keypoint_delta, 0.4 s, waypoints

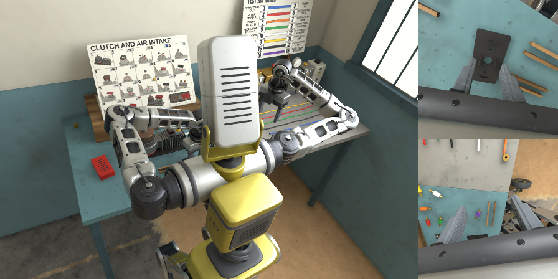R 317 719 939, 0 100 0, 70 0 -72, 70. L 36 891 825, 0 100 0, -78 0 -62, 39. Base. Camera 1696, 7 68 73, 99 -10 0

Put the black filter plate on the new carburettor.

R500500500 L496526504501501499500501500 B500500500
